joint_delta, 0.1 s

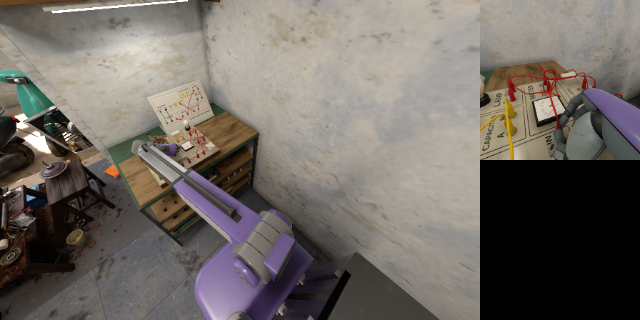R joints -8 81 283 -50 -92 155, 828 -60 933, 47 -40 -79, -65 -76 0, 0, tips 18 36 105, 20 56 103, 7 33 78, -8 29 71, -16 30 61. Torso joints 697. Base. Head -42 50. Camera 14 120 1673, 48 -43 -76, -67 -74 0

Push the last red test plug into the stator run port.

R500498501500501501500t502519486i503485489m500498494r500499494l500501497 B500500500
